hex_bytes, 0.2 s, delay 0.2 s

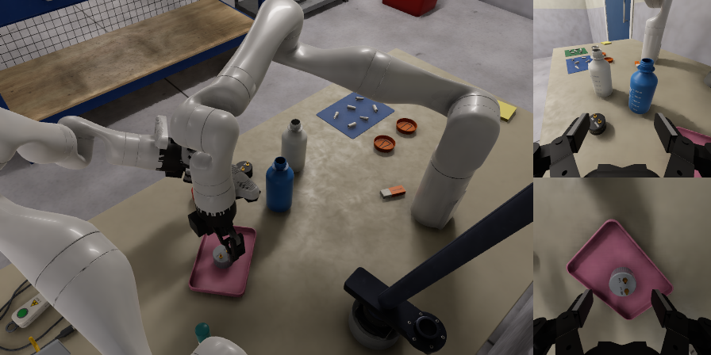R -95 724 482, 0 100 0, 62 0 -79, 79. L -105 672 669, 90 37 20, 22 0 -98, 85. Camera 796, 0 74 68, 100 0 0

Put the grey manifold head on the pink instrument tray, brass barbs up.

7F87FF67980080080006A800800800800800800000
